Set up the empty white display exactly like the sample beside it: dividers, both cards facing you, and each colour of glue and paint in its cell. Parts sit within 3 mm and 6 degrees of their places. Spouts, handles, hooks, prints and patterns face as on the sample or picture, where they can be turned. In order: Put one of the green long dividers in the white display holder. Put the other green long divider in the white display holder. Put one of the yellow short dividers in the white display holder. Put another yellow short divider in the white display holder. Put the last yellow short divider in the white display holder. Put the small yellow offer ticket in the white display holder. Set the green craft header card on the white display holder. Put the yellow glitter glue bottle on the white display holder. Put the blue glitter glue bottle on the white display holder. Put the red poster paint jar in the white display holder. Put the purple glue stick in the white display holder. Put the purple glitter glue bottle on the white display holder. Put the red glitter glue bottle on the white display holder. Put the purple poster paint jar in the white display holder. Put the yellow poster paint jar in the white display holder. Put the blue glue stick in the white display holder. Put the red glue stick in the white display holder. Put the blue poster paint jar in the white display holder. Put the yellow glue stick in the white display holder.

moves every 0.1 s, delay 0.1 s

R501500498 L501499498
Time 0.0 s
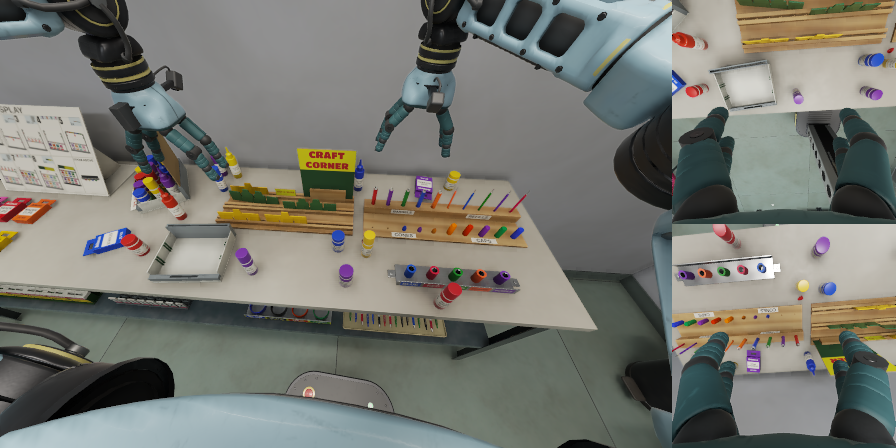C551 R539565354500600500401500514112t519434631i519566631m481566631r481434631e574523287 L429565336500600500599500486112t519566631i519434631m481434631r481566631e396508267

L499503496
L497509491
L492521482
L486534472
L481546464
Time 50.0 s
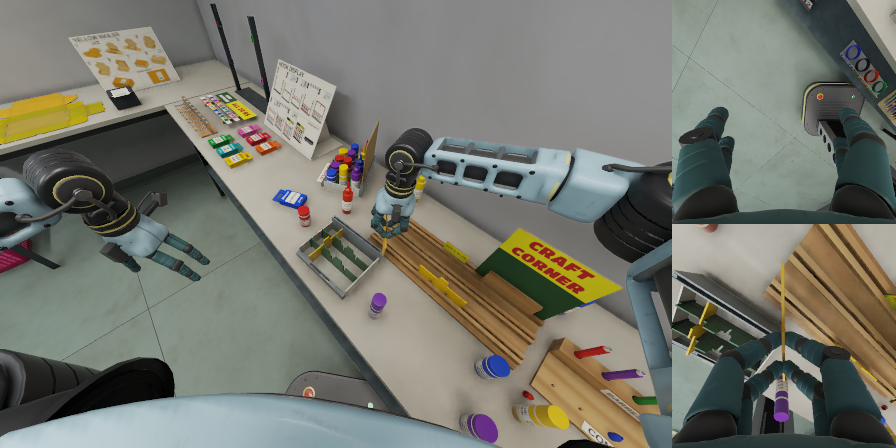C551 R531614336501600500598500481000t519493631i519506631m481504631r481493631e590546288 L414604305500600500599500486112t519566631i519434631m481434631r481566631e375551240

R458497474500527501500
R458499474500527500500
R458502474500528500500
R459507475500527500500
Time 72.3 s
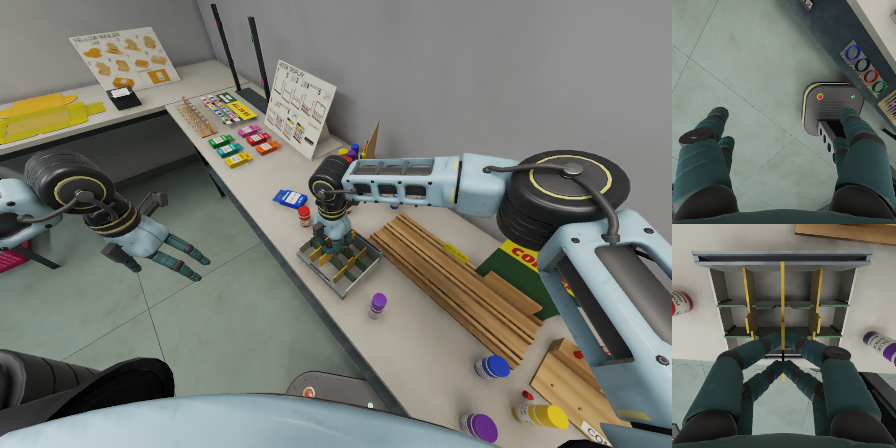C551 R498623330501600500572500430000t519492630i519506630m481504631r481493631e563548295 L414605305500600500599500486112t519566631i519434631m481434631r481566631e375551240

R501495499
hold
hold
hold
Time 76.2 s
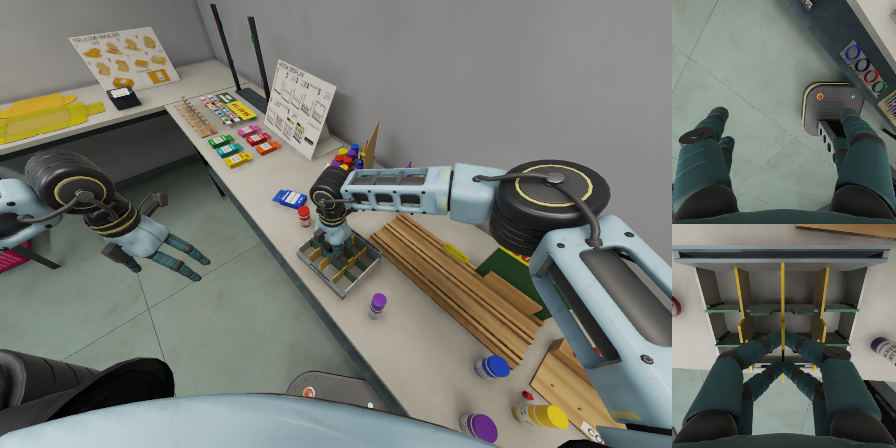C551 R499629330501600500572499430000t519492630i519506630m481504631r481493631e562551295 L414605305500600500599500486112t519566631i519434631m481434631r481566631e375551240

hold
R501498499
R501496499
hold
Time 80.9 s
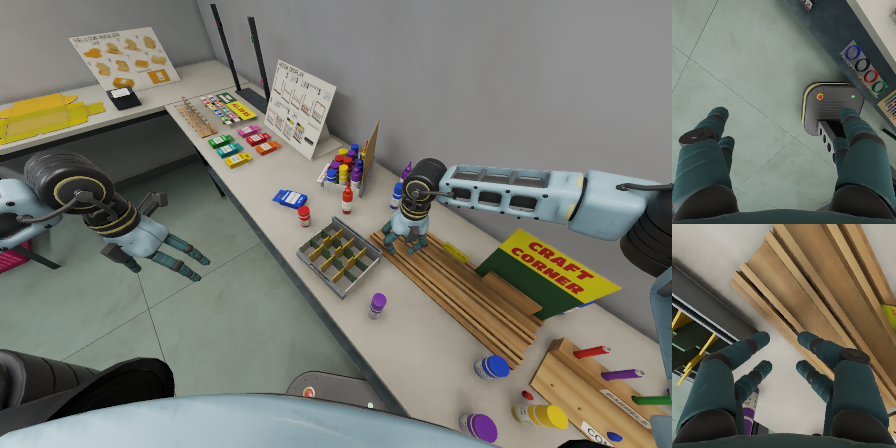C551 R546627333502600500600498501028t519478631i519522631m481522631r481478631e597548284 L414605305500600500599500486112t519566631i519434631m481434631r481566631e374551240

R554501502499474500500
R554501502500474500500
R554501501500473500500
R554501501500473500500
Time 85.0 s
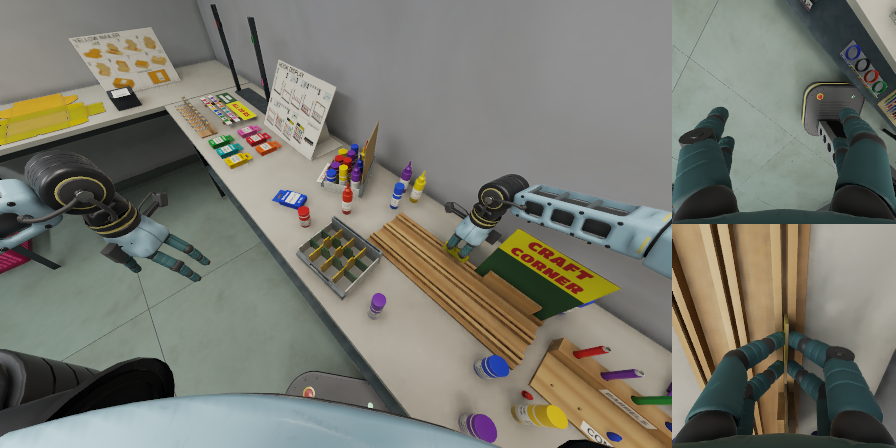C551 R587637335500600500577500564000t519496631i519510631m481509631r481495631e614553269 L414605305500600500599500486112t519566631i519434631m481434631r481566631e374551240

R500488499
hold
hold
hold
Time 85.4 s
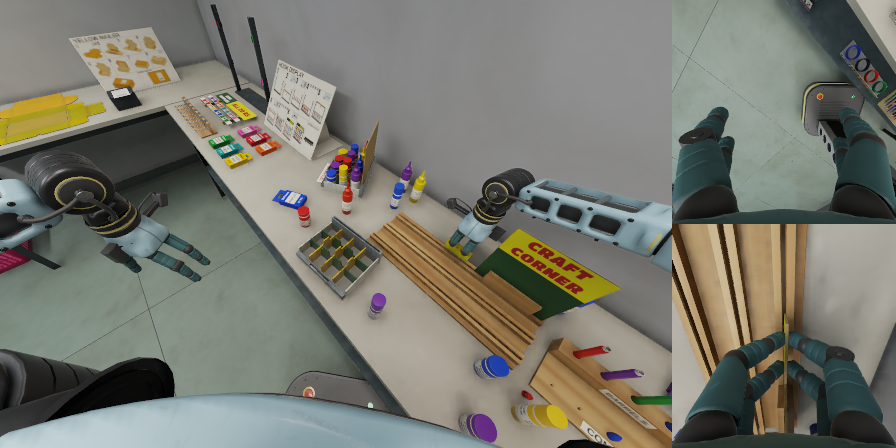C551 R587633335500600500577500564000t519496631i519510631m481508631r481495631e614552268 L414605306500600500599500486112t519566631i519434631m481434631r481566631e374551240

hold
R496493498e498494502
R489487497
R472483493
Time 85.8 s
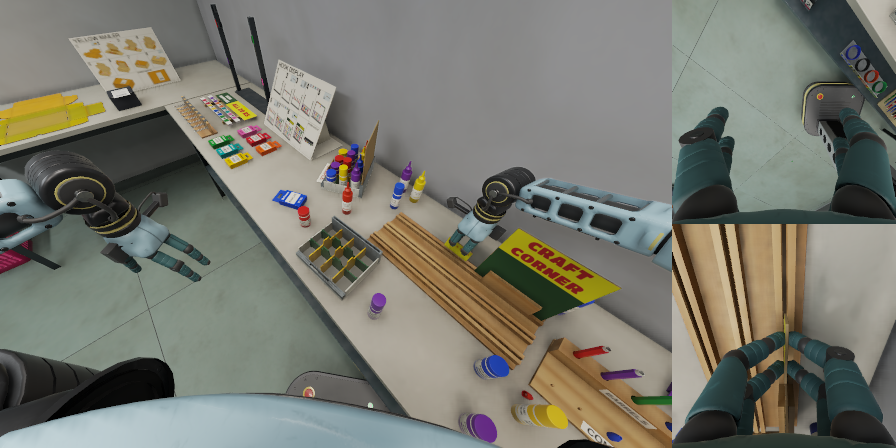C551 R587632335500600500577500564000t519496631i519510631m481508631r481495631e614551268 L414605305500600500599500486112t519566631i519434631m481434631r481566631e374551240

R455481488500499500500
R440483483500498500500
R432486479
R429489475499498500500
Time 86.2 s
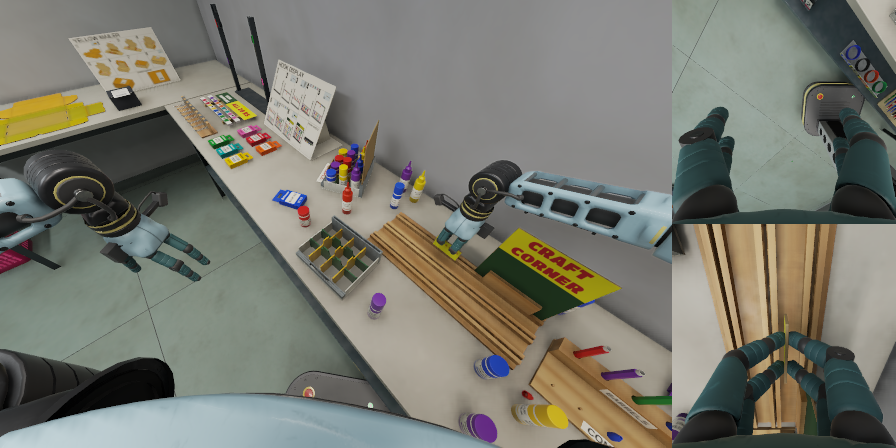C551 R574627332500600501576499565000t519496631i519510631m481508631r481495631e613548270 L414605306500600500599500486112t519566631i519434631m481434631r481566631e374551240

R428490473499498500500
R428490472e476491523
R428490472500498501500
R427490473500498501500
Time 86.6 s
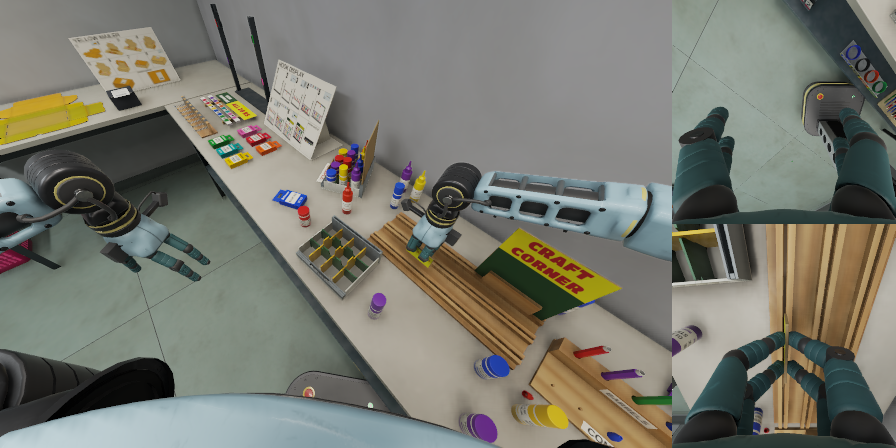C551 R552624325501600500575499566000t519496631i519510631m481508631r481495631e608546275 L414605306500600500599500486112t519566631i519434631m481434631r481566631e374551240

R427491474500497501500
R426490478
R425491482499498501500
R425492487499498501500
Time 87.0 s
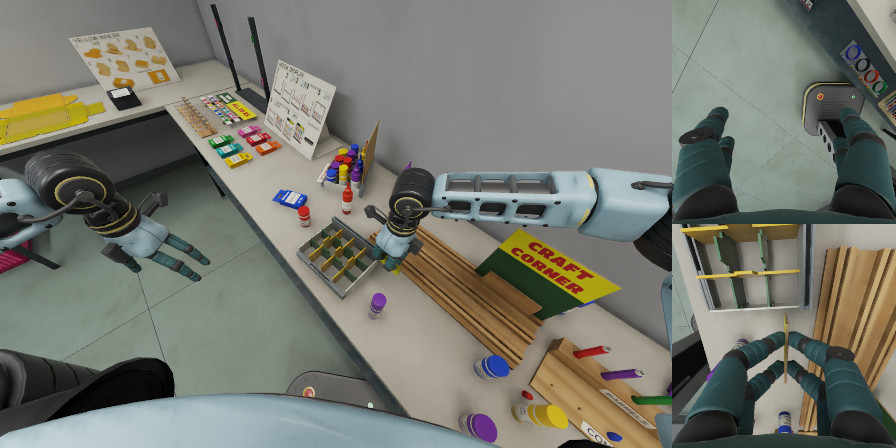C551 R530621317501600500573499568000t519496631i519510631m481508631r481495631e597544284 L414605306500600500599500486112t519566631i519434631m481434631r481566631e374551240

R424494493500498501500e437500526
R424498500500498501500
R425505507501498501500
R433517512500498501500
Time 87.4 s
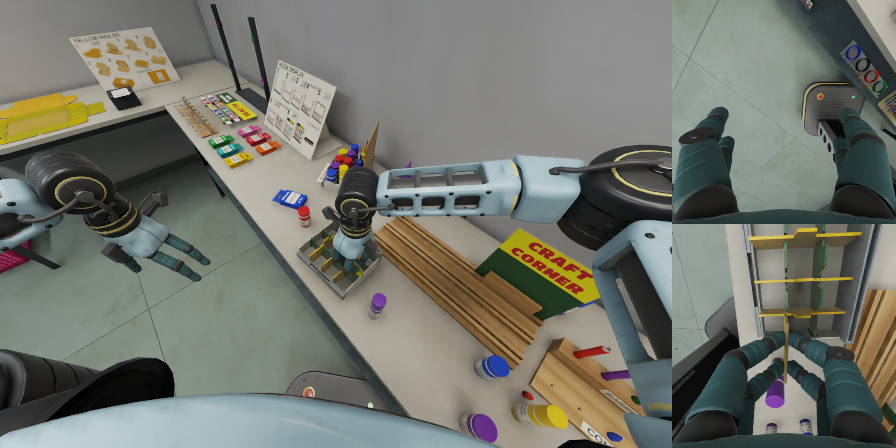C551 R507620316501600499572500570000t519496631i519510631m481508631r481495631e579544292 L414605305500600500599500486112t519566631i519434631m481434631r481566631e375551240

R443528514
R461531512501498501500
R478529508
R491522504
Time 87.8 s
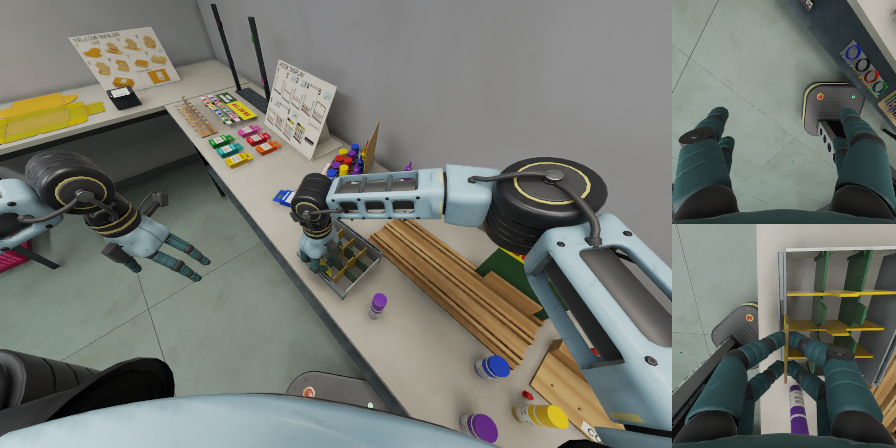C551 R490627319501600499570500571000t519496631i519510631m481508631r481495631e561550295 L414605305500600500599500486112t519566631i519434631m481434631r481566631e375551240

R498514501
R501507501
R501503500
hold
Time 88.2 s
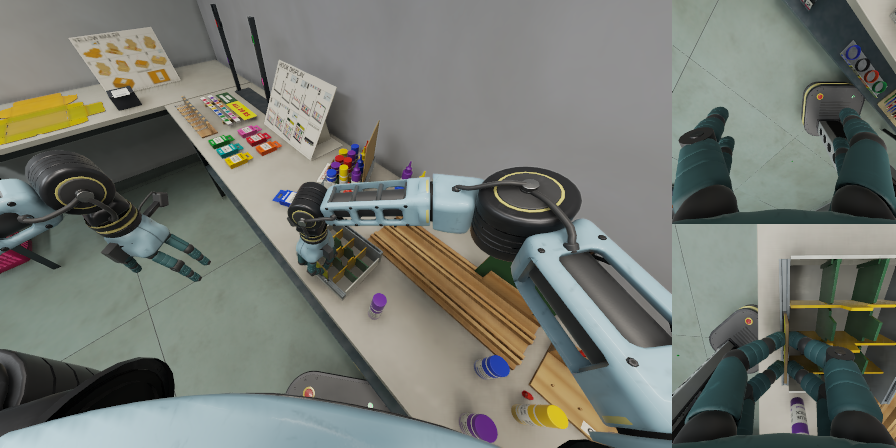C551 R489632320500600500570500572000t519496631i519510631m481508631r481495631e557554295 L414605305500600500599500486112t519566631i519434631m481434631r481566631e375551240

hold
R501500499
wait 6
R502500498502500501500t500509496i500485493m500484492r500515493
R502501497505499503500t500507497i500487494m500487493r500512494
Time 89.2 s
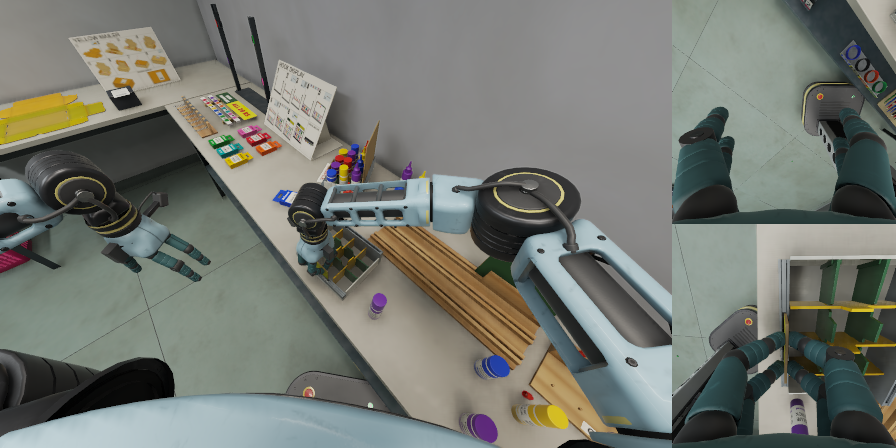C551 R489632320500600500570500572000t519496631i519510631m481508631r481495631e557554295 L414605305500600500599500486112t519566631i519434631m481434631r481566631e375551240

R503502496507498505500t500505497i500489495m500489494r500510495
R503503496507498506500t500505498i500491496m500490496r500509496
R503504495506499505500t500504498i500492496m500491496r500508496
R503504496i500493497m500492497r500507497
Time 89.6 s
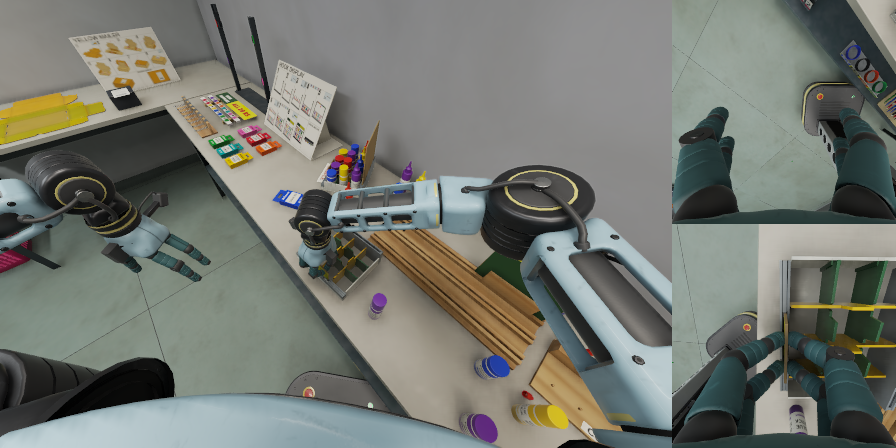C551 R489633320496600506569498573000t519495631i519510631m481509631r481494631e560553295 L414605305500600500599500486112t519566631i519434631m481434631r481566631e375551240

R502505497501500501500t500504499i500494498r500506498
R501505499498500498500m500492497
R500506500496500496500t500503499i500494498m500493497
R499506501495500495500r500506497
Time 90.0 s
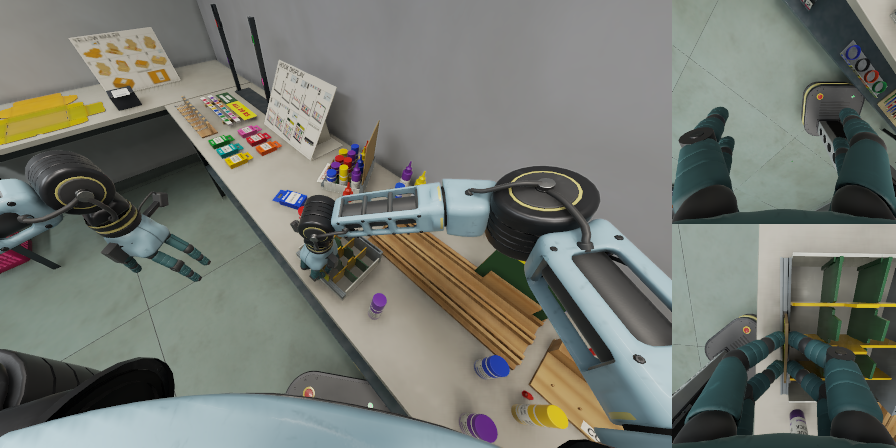C551 R489634319495600507569498573000t519495631i519510631m481509631r481494632e562553295 L414605305500600500599500486112t519566631i519434631m481434631r481566631e375551240

R498507500495500495500
R499507500496500496500
R499506500i500494498
R500504500
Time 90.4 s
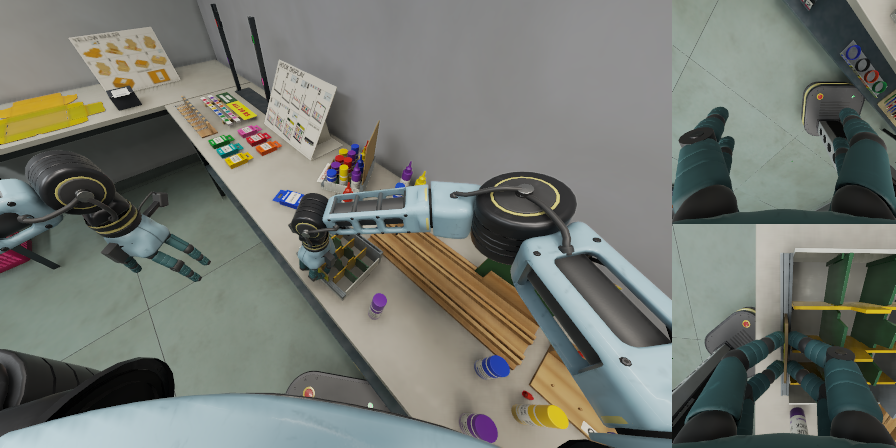C551 R489637320500600502569499573000t519495631i519510631m481509631r481494631e558555295 L414605305500600500599500486112t519566631i519434631m481434631r481566631e375551240

hold
Rm500494498
hold
hold
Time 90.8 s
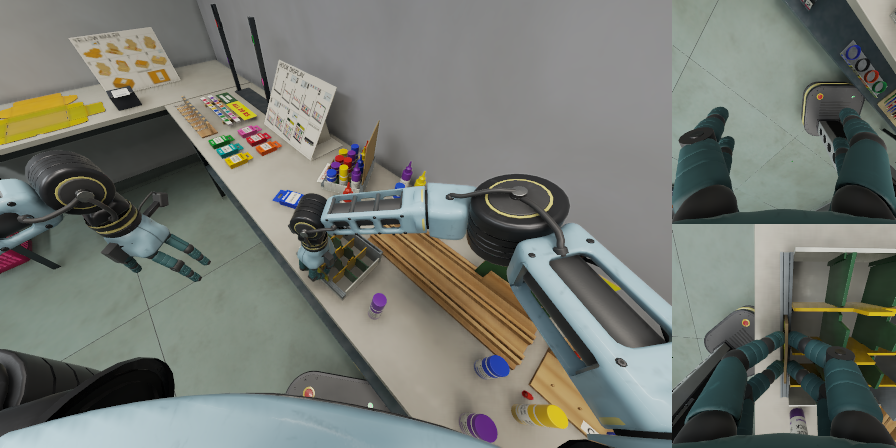C551 R489637320501600502569498573000t519495631i519510631m481509631r481494631e557556295 L414605305500600500599500486112t519566631i519434631m481434631r481566631e375551240

Rt500502499i500497499m500496499r500503499
R501499499t500501500i500499500m500499500r500501500
Rt500498500i500502500m500502500r500498500
R501497499t500496500i500504500m500504500r500496500
